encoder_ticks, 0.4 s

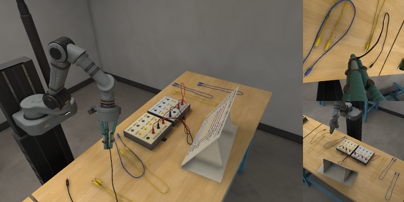R joints -22 2 18 120 -42 54 -35, 522 73 115, 10 -32 -94, 86 -45 24, 14. Torso joints 764. Base. Camera 1137 -337 832, -52 64 -56, 80 60 -5
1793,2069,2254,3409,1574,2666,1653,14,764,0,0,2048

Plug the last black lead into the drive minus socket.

1632,2038,2263,3394,1352,2703,1935,0,764,0,0,2048
